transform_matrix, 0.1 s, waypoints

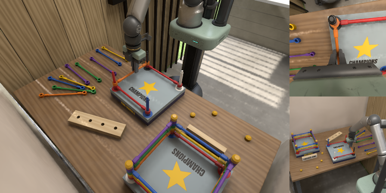R 562 26 90, 0 0 -100, 6 100 0, 8. Base. Camera 1035 531 654, -49 -46 -74, -67 74 -2
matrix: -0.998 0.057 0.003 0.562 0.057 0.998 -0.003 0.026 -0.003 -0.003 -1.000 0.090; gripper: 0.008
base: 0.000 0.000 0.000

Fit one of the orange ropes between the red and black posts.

matrix: -0.998 0.066 -0.002 0.562 0.066 0.998 -0.008 0.026 0.002 -0.008 -1.000 0.091; gripper: 0.020
base: 0.000 0.001 0.000
